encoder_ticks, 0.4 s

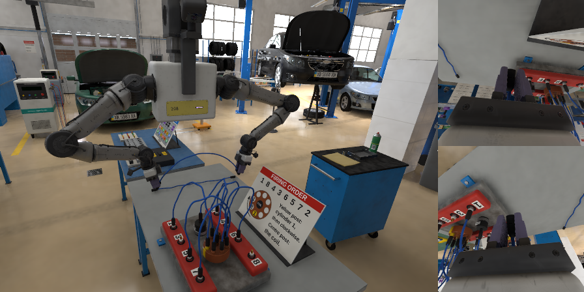R joints 45 55 -123 140 10 -62 26, 133 -182 232, 4 26 -97, -99 16 0, 17. L joints 41 77 -115 137 18 -43 1, 135 288 232, 2 -26 -97, 100 8 0, 16. Torso joints 680. Base. Camera 1182 -300 849, -85 37 -37, 38 92 4
2558,2675,651,3641,2158,1343,2346,17,2511,2925,734,3606,2253,1554,2057,16,680,0,0,2048

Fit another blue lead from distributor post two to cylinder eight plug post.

2646,2740,702,3627,2260,1489,2324,0,2694,2881,746,3552,2553,1626,1912,0,680,0,0,2048
